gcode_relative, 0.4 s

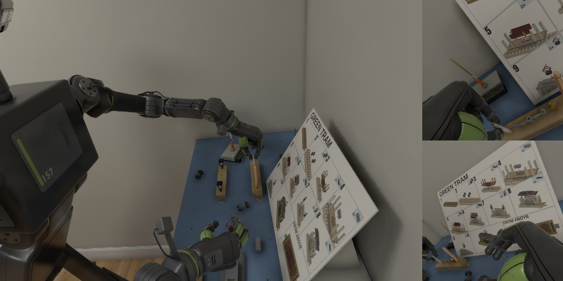R 462 -8 130, -5 94 -35, 100 5 0, 30, tips 15 24 124, 24 69 125, 6 69 126, -10 40 66, -21 39 59. L 520 365 75, 7 2 -100, -99 -15 -7, 0, tips 15 -35 124, 17 -53 125, 6 -44 71, -10 -40 63, -21 -39 56. Base. Camera 571 -480 635, -20 85 -49, 98 14 -14

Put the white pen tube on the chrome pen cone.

T1 G91 G1 X0.0 Y0.0 Z0.0 A0.0 B0.0 C0.0 S30.3
T2 G91 G1 X0.1 Y0.1 Z1.5
T2 M100 (middle) 0.0 0.0 -1.0
T2 M100 (ring) 0.9 -0.9 -0.5
T2 M100 (little) -0.4 -1.0 -0.8
